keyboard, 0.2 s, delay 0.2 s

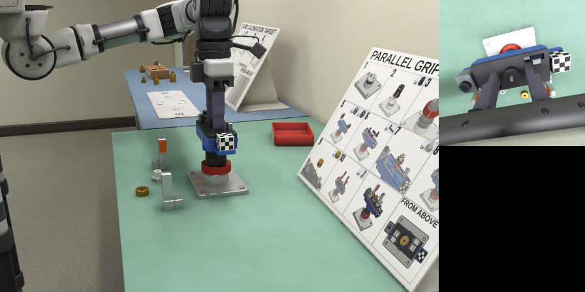R -12 229 874, 0 100 0, 23 0 -97, 42. Base. Camera 367, -1 31 95, 100 2 0

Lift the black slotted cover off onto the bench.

> x40
